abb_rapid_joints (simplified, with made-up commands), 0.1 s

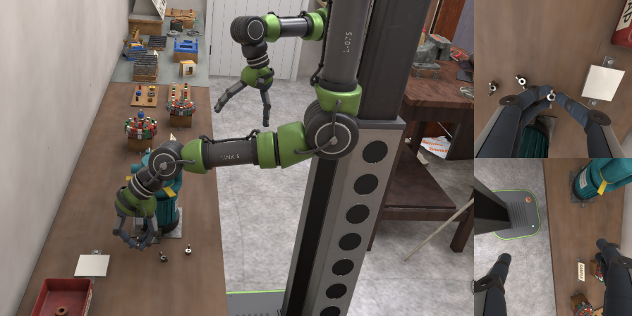R joints -23 -50 141 16 -110 25, 152 -162 1040, 28 11 -95, 96 -4 28, 126, tips 0 -75 146, 12 74 147, -12 74 147. L joints -12 -11 87 -15 -38 -158, 435 165 860, 0 0 -100, 100 4 0, 4, tips 0 11 145, 12 -10 147, -12 -9 146. Torso joints 835. Base. Camera 388 1026 1607, -17 -85 -51, -99 14 9
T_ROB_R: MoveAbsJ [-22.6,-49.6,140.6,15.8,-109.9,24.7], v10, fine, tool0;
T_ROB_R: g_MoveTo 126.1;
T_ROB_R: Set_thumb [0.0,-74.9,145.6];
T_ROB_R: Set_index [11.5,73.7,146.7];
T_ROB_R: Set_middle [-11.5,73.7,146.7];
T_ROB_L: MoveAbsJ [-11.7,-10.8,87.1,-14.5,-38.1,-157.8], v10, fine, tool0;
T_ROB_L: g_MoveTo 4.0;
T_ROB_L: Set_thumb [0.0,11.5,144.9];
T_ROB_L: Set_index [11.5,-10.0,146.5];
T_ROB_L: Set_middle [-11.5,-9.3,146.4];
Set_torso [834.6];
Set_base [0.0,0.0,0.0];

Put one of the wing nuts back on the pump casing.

T_ROB_R: Set_index [11.5,73.6,146.7];
T_ROB_R: Set_middle [-11.5,73.6,146.7];
T_ROB_L: MoveAbsJ [-12.5,-13.0,99.8,-15.7,-49.5,-155.2], v600, fine, tool0;
T_ROB_L: g_MoveTo 0.0;
T_ROB_L: Set_thumb [0.0,1.7,140.8];
T_ROB_L: Set_index [11.5,-1.9,143.2];
T_ROB_L: Set_middle [-11.5,-1.3,143.1];
Set_base [0.1,-0.1,0.0];
